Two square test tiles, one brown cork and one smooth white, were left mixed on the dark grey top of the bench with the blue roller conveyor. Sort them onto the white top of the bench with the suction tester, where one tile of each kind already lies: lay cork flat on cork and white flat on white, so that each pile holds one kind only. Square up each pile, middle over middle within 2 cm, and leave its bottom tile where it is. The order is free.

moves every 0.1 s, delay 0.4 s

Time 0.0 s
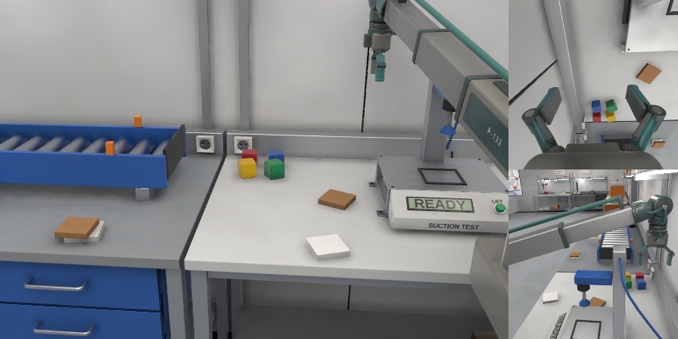C522 R593582639500600500491500400096e596531615

hold
R495501496
R486504491
R474507482
R462510475
R454512469
R448513465
R446514464
R445514463
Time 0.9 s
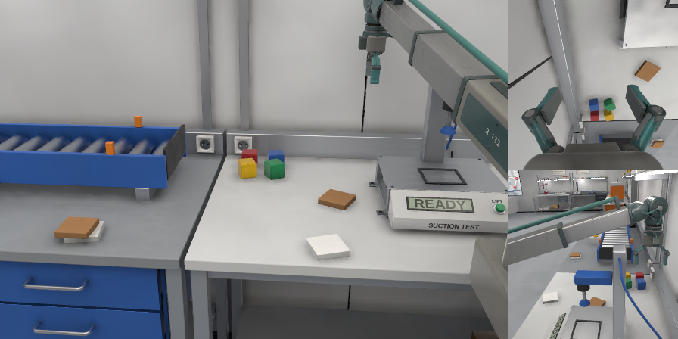C522 R587584635500600500491500400096e592532612

R444514463
R444514464
R444515464
R445515464
R445515464
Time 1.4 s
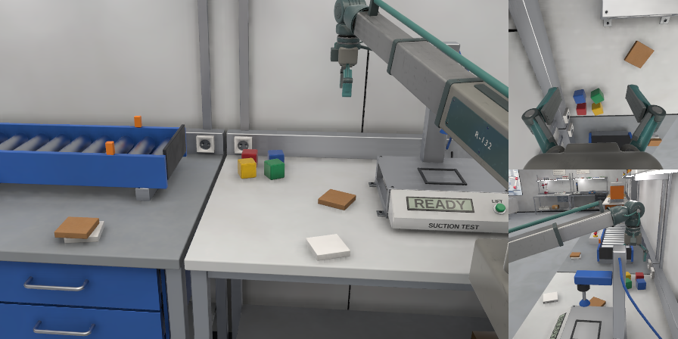C522 R564590619500600500491500400096e573538597

R444514465
R444514465
R443514466
R443515466
R443515466
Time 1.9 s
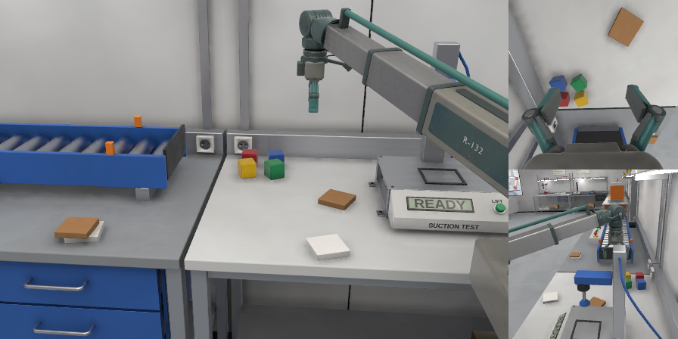C522 R539596603500600500491500400096e551544582

R443515466
R443514467
R443515468
R442515468
R442516468
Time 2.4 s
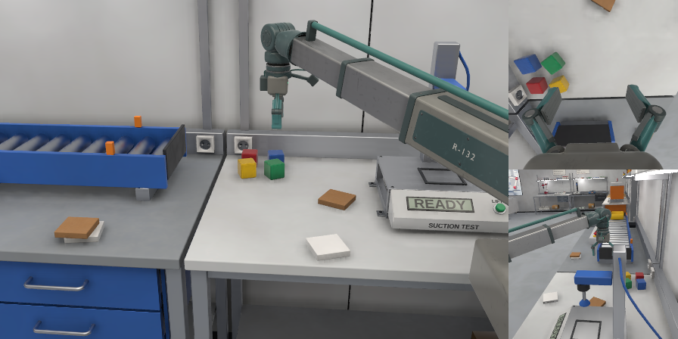C522 R514603588500600500491500400096e529549568

R442515468
R442515469
R441515470
R441516471
R441516471
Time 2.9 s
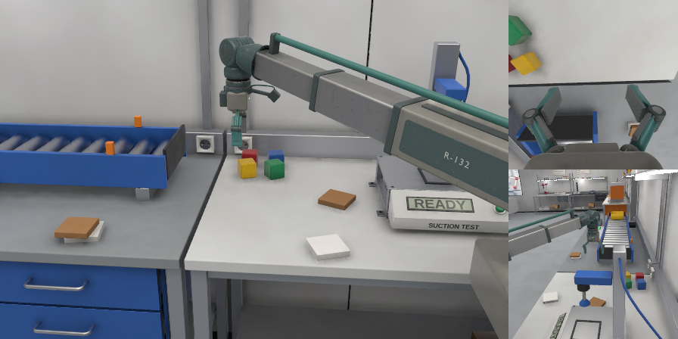C522 R488609574500600500490500400096e506555556

R441515472
R440515472
R440516473
R440516473
R440516473
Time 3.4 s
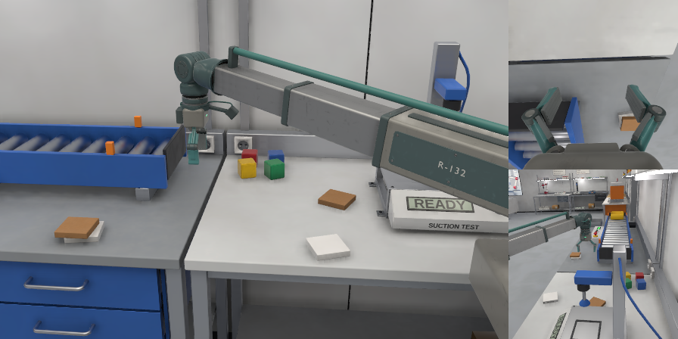C522 R462616560500600500491500400096e483561545

R440515473
R439516474
R439516474
R439516475
R440517475
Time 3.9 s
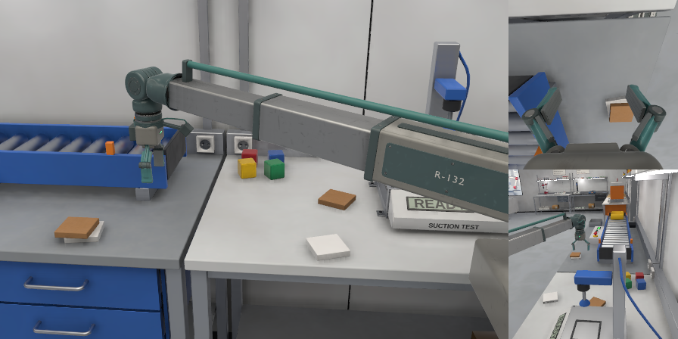C522 R435623548500600500491500400096e458567535

R443519477
R447522478
R457523482
R470522488
R483517493
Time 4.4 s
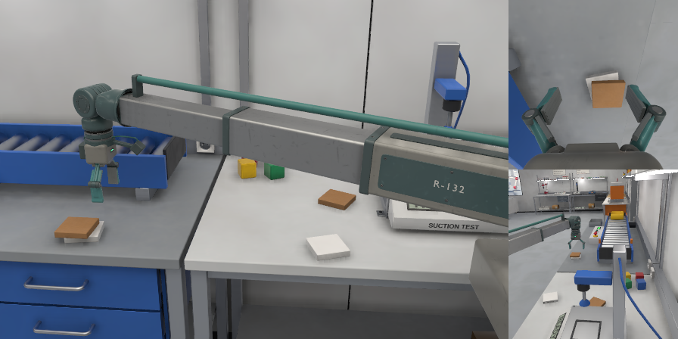C522 R408631537500600500491500400096e432574526

R493510497
hold
hold
hold
hold
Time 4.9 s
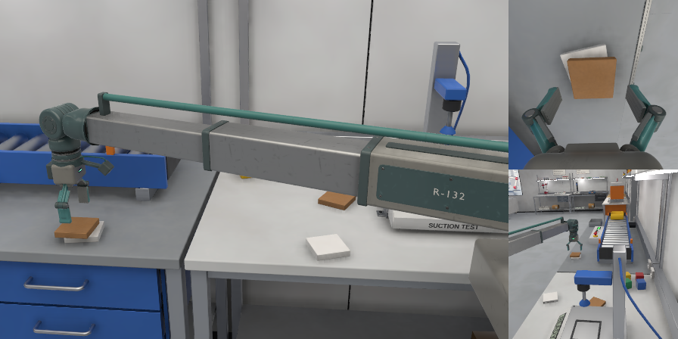C522 R393640531500600500491500400096e416582520

R500511501
R500521502500501500500
R500526502
R500521501
R500513500
hold
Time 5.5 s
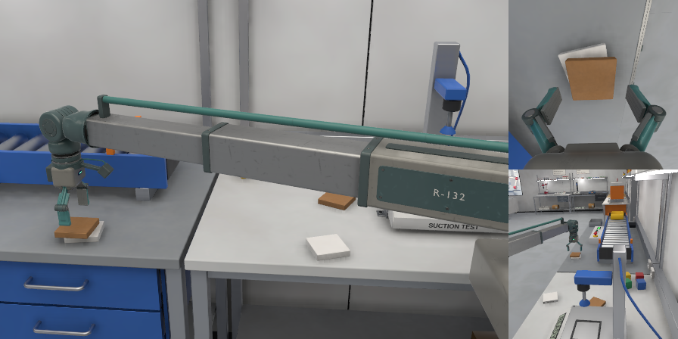C522 R393642531500600500491500400096e415584519

hold
R500500500500500500474
hold
hold
hold
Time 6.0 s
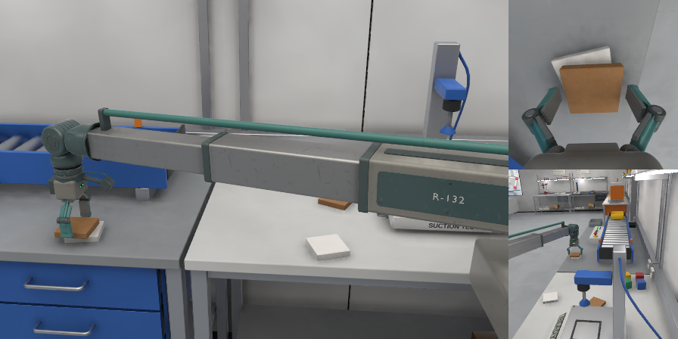C522 R393649531500600500490500401096e415591520

hold
hold
hold
hold
R500490500
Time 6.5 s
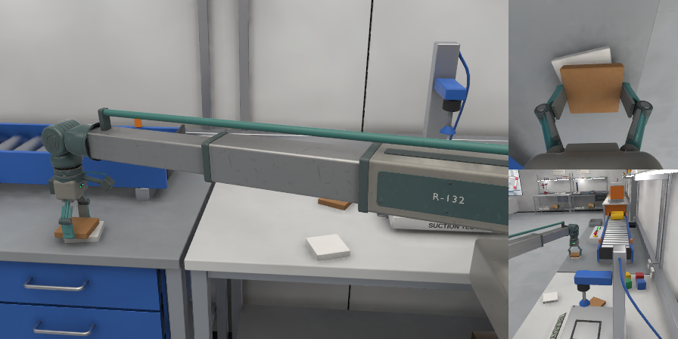C522 R393649531500600500490500401079e415591520

R503479501
R513467503
R526463507
R541470512500502500500
R553480515500504500500
R560492517500505500500
R563497518500505500500
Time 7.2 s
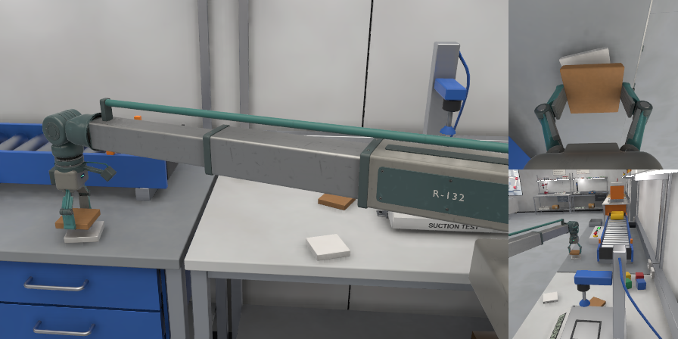C522 R395641532500600500490500401079e417585520

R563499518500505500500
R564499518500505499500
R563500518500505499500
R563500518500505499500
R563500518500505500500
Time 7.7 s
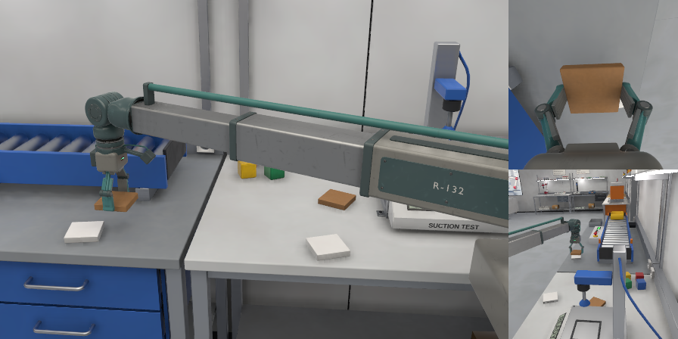C522 R420635539500600500484500401079e438578525

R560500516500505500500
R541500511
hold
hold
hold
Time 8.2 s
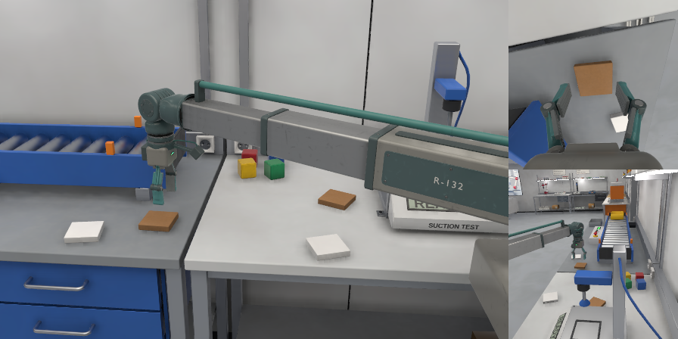C522 R448635547500600500476500403070e465578531

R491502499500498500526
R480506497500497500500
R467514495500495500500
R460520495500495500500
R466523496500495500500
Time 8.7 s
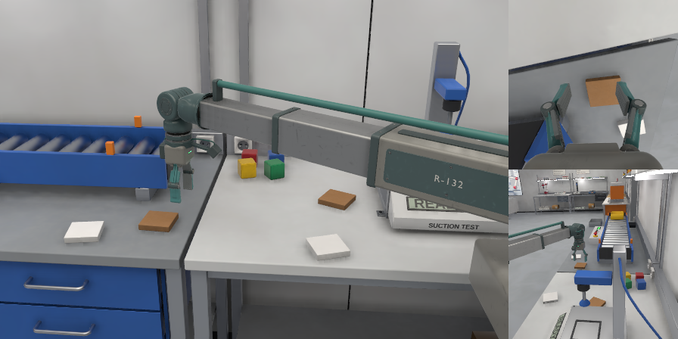C522 R455635549500600500474500403070e475578533

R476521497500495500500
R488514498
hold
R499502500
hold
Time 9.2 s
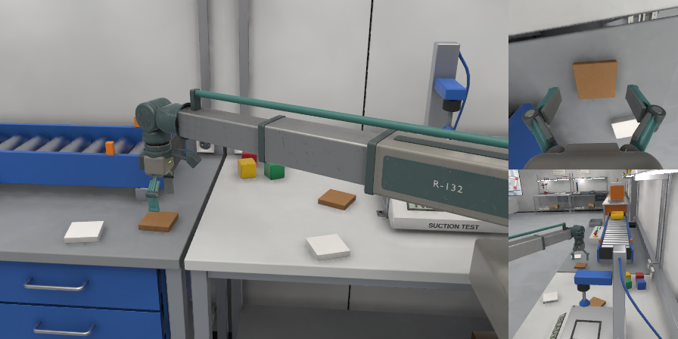C522 R441642547500600500481500402096e463583532

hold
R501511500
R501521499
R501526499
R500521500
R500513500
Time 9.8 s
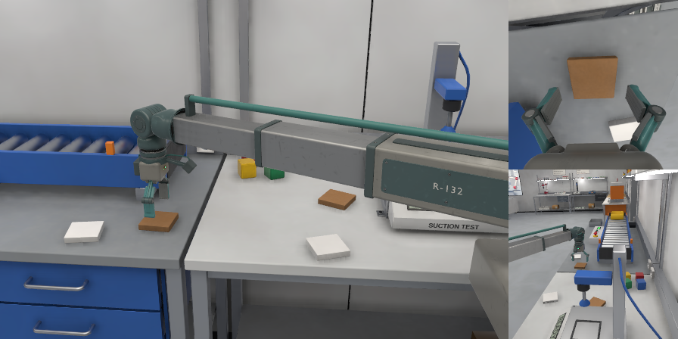C522 R439644547500600500483500401096e460586532

hold
hold
R500500500500500500474
hold
hold
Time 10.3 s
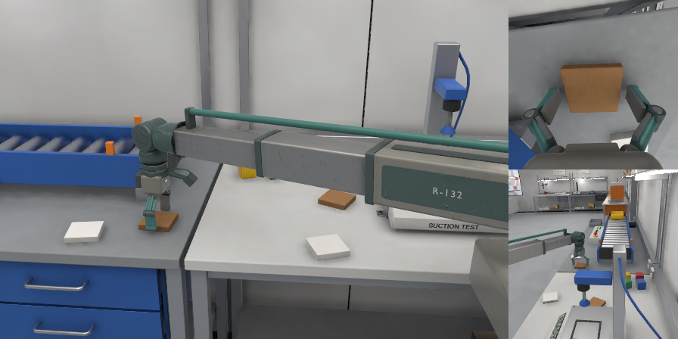C522 R440653546500600500483500401096e460594532

hold
hold
hold
hold
hold
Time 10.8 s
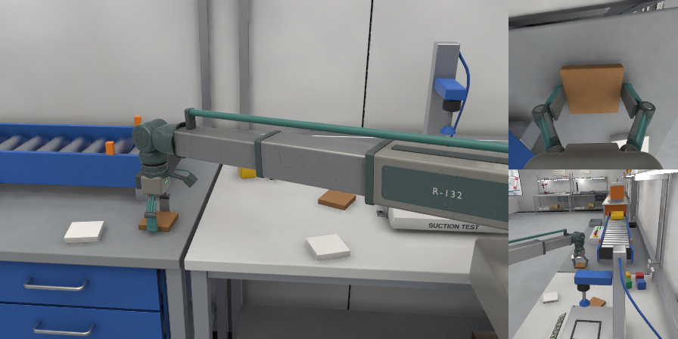C522 R440653546500600500483500401079e460594532

R500489500
R501478500
R507463502
R517457504500501500500
R533460509500503500500
R548470512500504500500
R558483515500505500500
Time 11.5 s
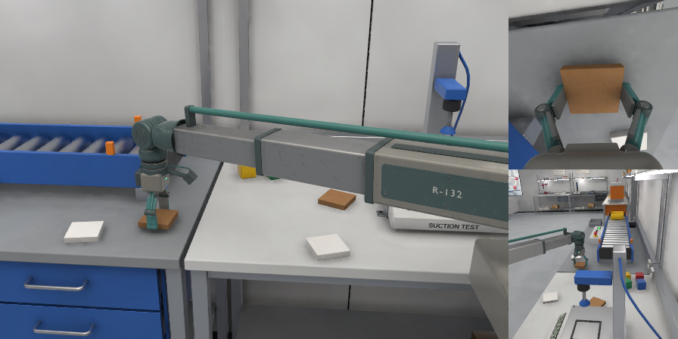C522 R440650546500600500483500401079e460592532

R563493517500506500500
R564498517500506500500
R564499517500506499500
R564500517500506499500
R564500517500506499500
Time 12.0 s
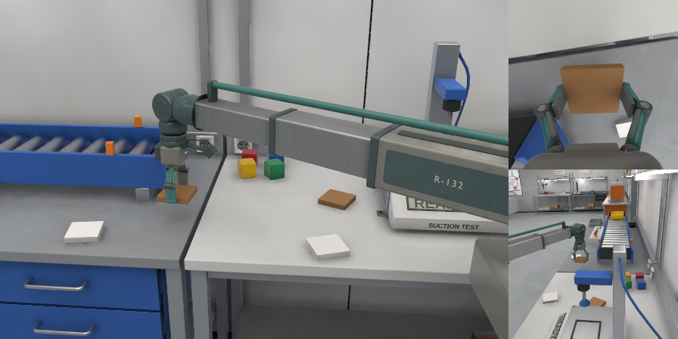C522 R455635550500600500479500402079e475578535

R564500517500506500500
R564500517500506500500
R564500517500506500500
R565500517500506499500
R565500516500506499500
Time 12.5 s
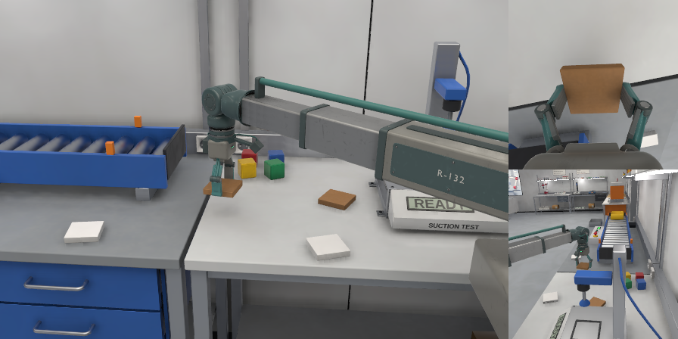C522 R483635558500600500470500405079e501578540

R564500516500506499500
R564500517500506499500
R564500517500506499500
R564500517500506500500
R564501516501506500500
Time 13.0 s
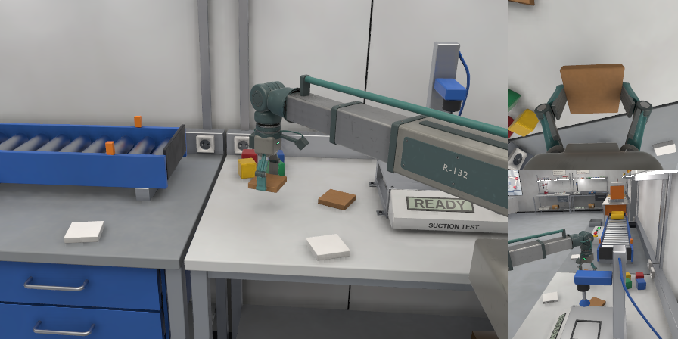C522 R512635566500600500461499408079e527578546

R560506516501506500500
R554511514500506499500
R541515511500506499500
R527517507500505499500
R514513504
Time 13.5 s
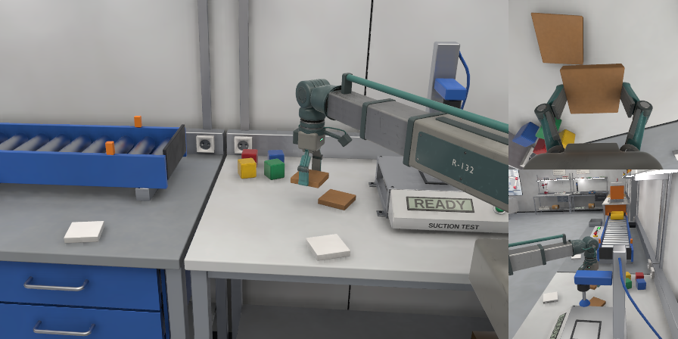C522 R541635573499600499453499412079e552578551

hold
hold
hold
R499509499
R499518498
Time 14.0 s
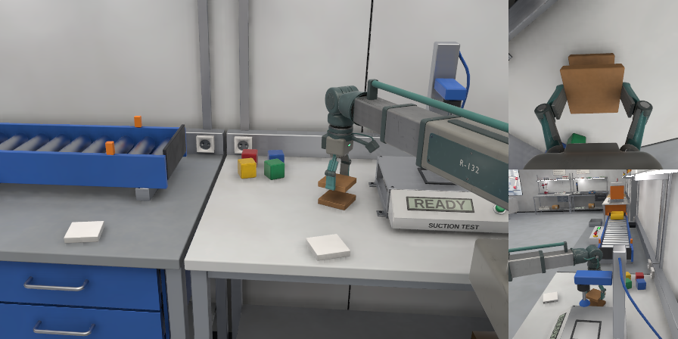C522 R558641577500600500446500416079e567583554

R499522498500501500500
R500518499
R500512500
R500508500500500501517
hold
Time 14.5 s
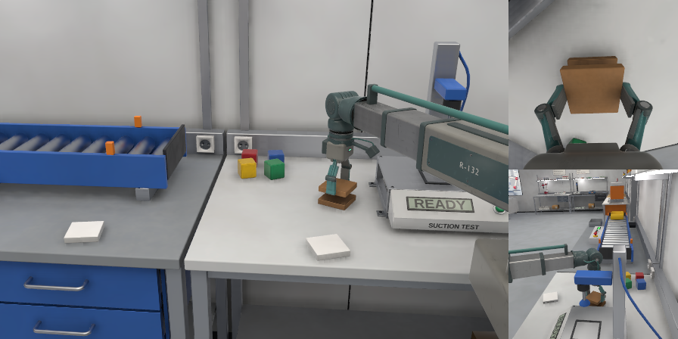C522 R558645577500600500446500416079e567586554

hold
hold
hold
hold
hold
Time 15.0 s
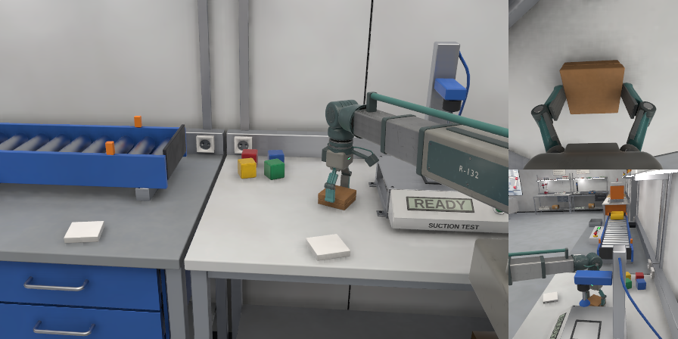C522 R558649577500600500445500416089e567591554

hold
R500490500
R497479499
R484469496
R469467491
R452475487500497500500
R442485484500495500500
R436494482500493500500
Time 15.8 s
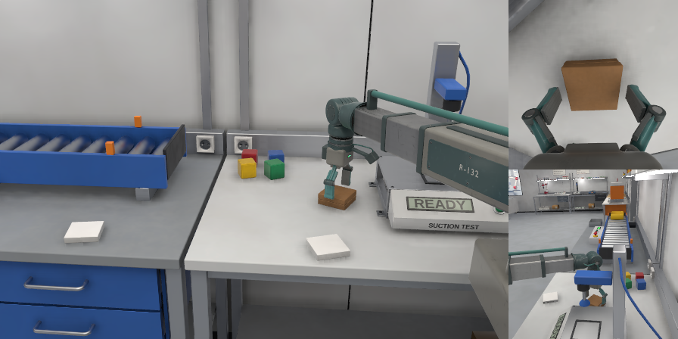C522 R558646577500600500445499416096e567588554

R434499482500492500500
R433500482500492500500
R433501482500492500500
R434501482500493500500
R434501482500492500500
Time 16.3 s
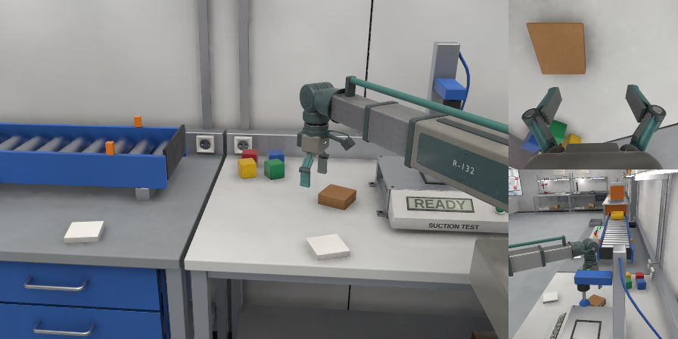C522 R537637572500600500449500414096e549580550

R434500482500492501500
R434500482500492501500
R434500482500493501500
R434500482500493500500
R434501482500492500500
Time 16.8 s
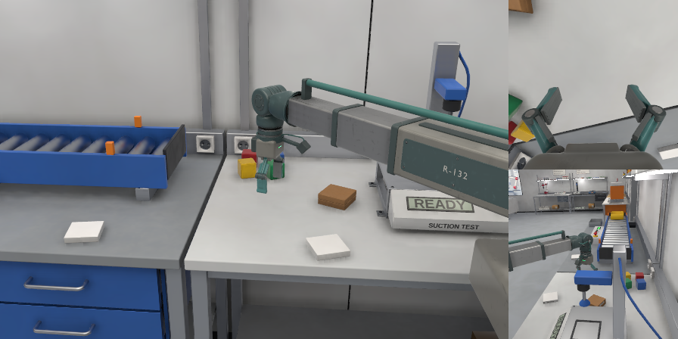C522 R508637563501600500460501408096e523580544

R434501482500492500500
R434501482500492501500
R434500481500493501500
R434500481500493500500
R434500482500492500500
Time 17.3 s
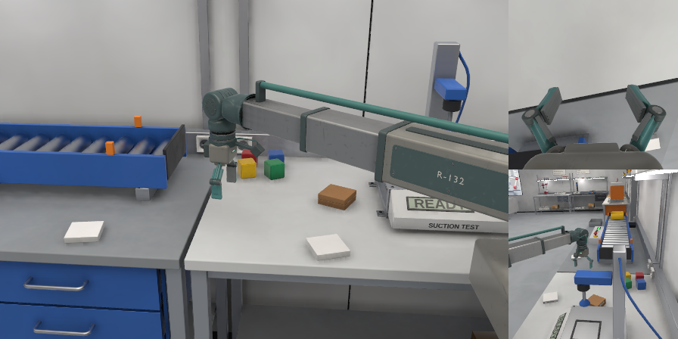C522 R478637555501600500471501404096e496580538

R433500482500492500500
R434500482499492501500
R434500482499492500500
R434501482500492500500
R434502482500493500500
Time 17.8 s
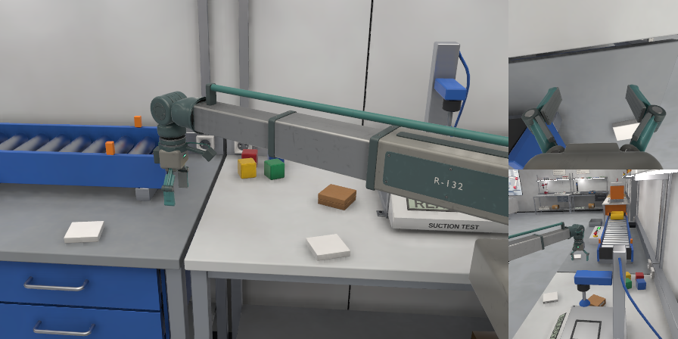C522 R449637547501600501483501401096e468580532

R434504482500493501500
R439508483500493501500
R445513485500492501500
R460519489500493500500
R474520493500494500500
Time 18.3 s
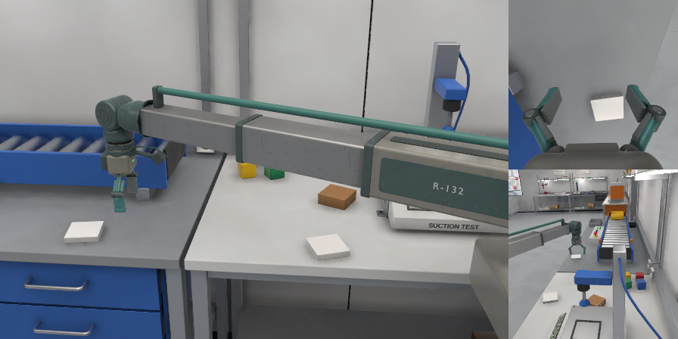C522 R419637539501600500495500400096e440580526

R488514497500496500500
hold
R499502499
hold
hold
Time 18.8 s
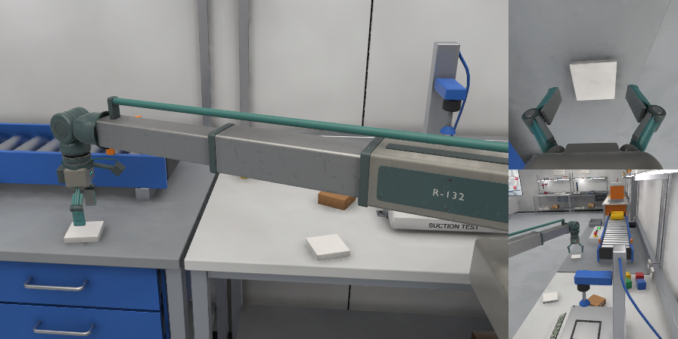C522 R398643533501600500506500400096e419586522

R500510500
R500519500
R500523500499500501500
R500519500
R501511500
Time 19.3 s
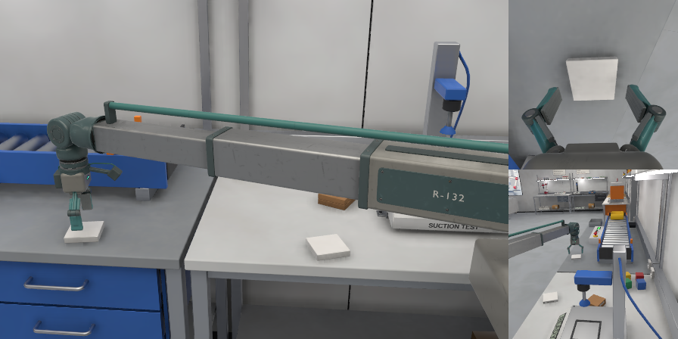C522 R396645533501600500508500400096e418587521

hold
hold
R500500500500500500474
hold
hold
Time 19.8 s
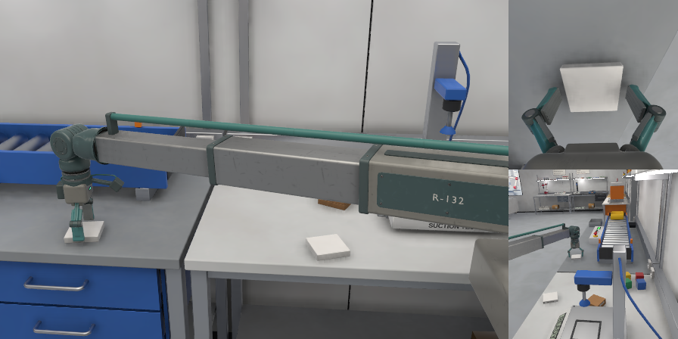C522 R396653533500600500508500400096e419594522

hold
hold
hold
hold
hold
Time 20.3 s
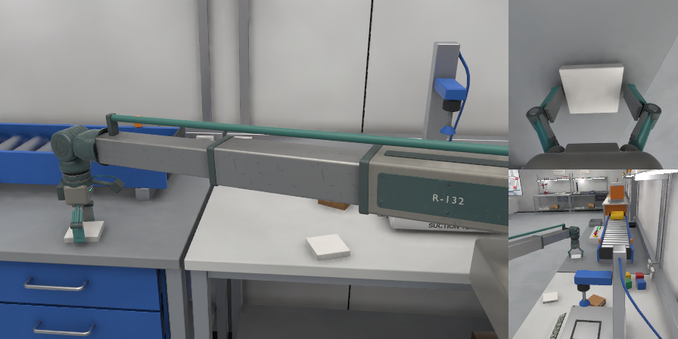C522 R396653533500600500508500400085e419595522

R500490500
R501478500
R508463499
R518455498
R535459496500499500500
R550469494
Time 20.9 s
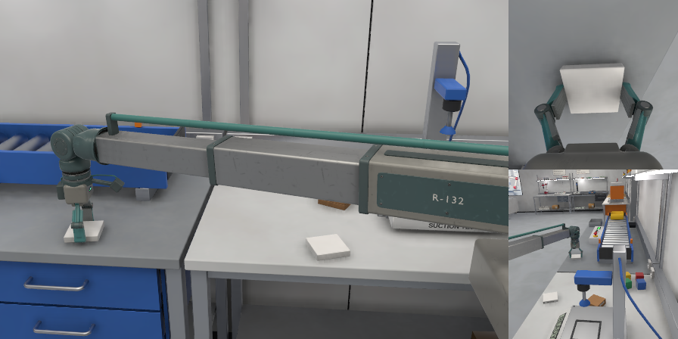C522 R396652533500600500508500400079e419594522

R561483492500498500500
R565493491500498500500
R566498491500497500500
R566499491
R566499492500498499500
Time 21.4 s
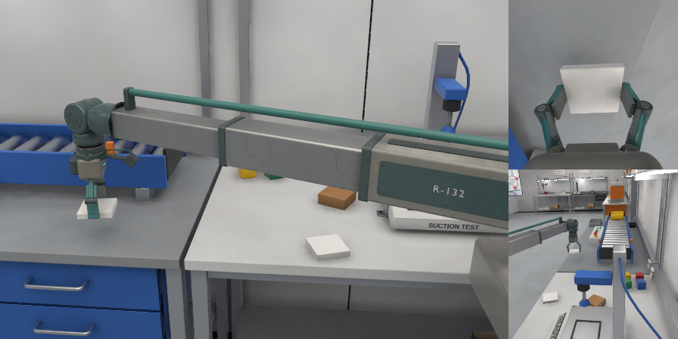C522 R409636531500600500509500400079e429579520

R567500492500498499500
R566500492
R567500491500498500500
R566499491500498500500
R566499491500497499500
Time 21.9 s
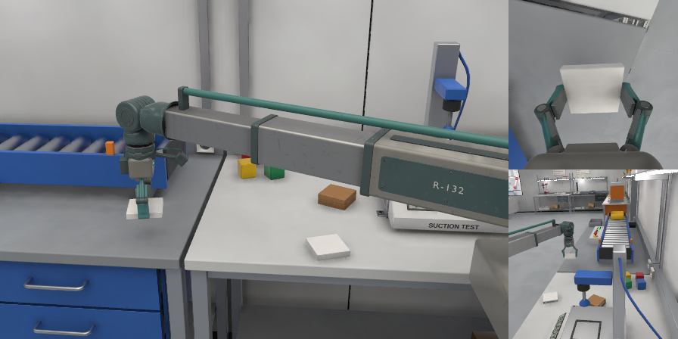C522 R439635527499600500512500401079e458578515

R566499492
R566500492500498499500
R567500491500498500500
R567500491500497500500
R567499491
